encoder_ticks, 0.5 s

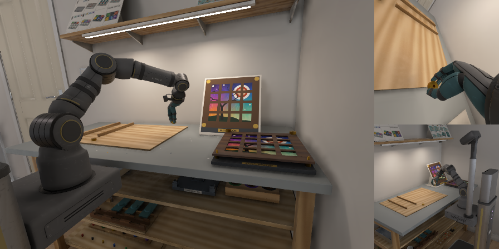R joints -2 41 -46 78 68 77 -102, 542 -139 89, 1 0 -100, 69 72 1, 17, tips 13 23 104, 18 52 105, 4 54 105. Torso joints 437. Base. Camera -294 -542 273, 91 36 -22, 35 -93 -6
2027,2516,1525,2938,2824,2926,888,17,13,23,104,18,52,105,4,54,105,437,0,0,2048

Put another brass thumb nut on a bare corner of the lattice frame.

2264,2558,1514,2878,2792,3101,705,2,14,40,99,17,42,102,4,47,102,437,0,0,2048
